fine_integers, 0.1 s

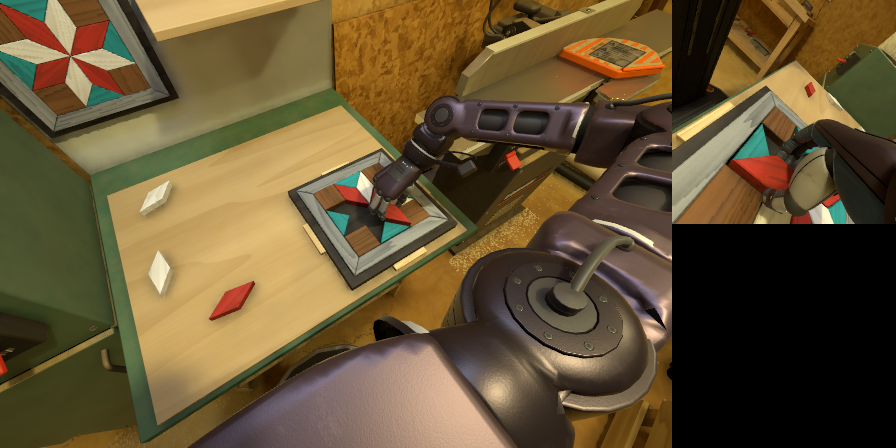R 330 -309 52, 0 0 -100, 0 100 0, 33, tips 13 16 104, 20 61 106, 5 61 105, -8 35 47, -18 35 43. Base. Head -32 58. Camera 109 -39 525, 45 -28 -85, -53 -85 0
33017,-30905,5166,37,31400,58,3268,1250,1605,10443,1959,6131,10580,525,6134,10527,-848,3519,4706,-1820,3472,4294,0,0,0,-5568,10134

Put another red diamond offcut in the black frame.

32927,-30947,4737,41,31391,52,1817,1368,3265,10114,1869,5252,10423,505,5333,10306,-857,3538,4680,-1779,3433,4325,5,4,-2,-5566,10134
